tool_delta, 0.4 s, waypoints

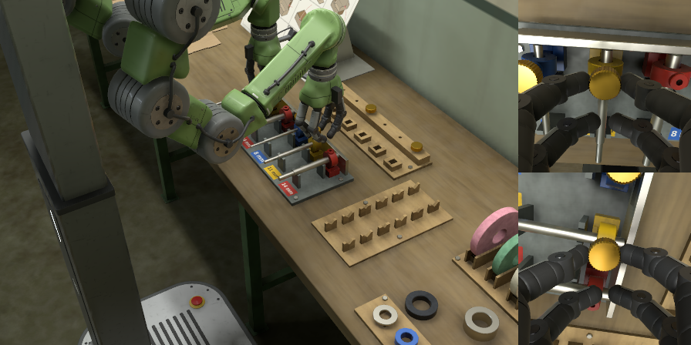R 95 913 1195, 0 100 0, 75 1 66, 21, tips 19 -18 146, 18 19 146, -18 10 144, -18 -10 144. L -24 913 1370, -1 100 0, 52 0 -86, 21, tips 18 18 146, 18 -18 146, -18 -11 143, -18 12 143. Base. Camera 1001, -3 65 76, 100 4 0

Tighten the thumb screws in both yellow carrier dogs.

R501496500500500527484t500521491i500472488m500481491r500519491 L501496500500501527483t500473488i500536481m500526486r500475486
